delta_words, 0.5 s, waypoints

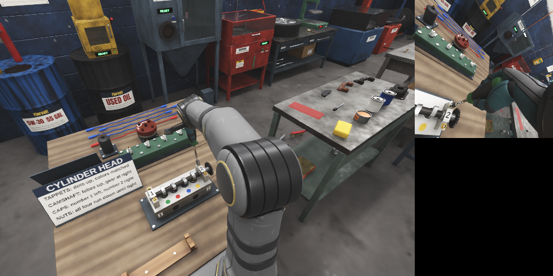R -56 472 558, 11 99 5, -21 -3 98, 20, tips 11 22 104, 20 54 105, 5 55 105. Base. Camera 753, 0 65 76, 100 0 0

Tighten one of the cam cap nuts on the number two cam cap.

R right 16 up 2 away 11 tipnear 4 ccw 8 tipleft 5 close 15t502528489i499488495m500487494 B500500500
